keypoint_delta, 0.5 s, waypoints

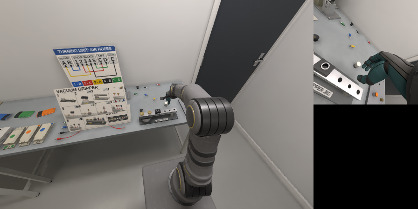R 83 531 538, 0 100 -1, -10 1 99, 23, tips 13 22 104, 18 56 105, 4 58 105. Base. Camera 1517, 0 72 69, 100 0 0

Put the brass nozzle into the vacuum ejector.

R708514552488501499514501506t499499500i500501500m499499500
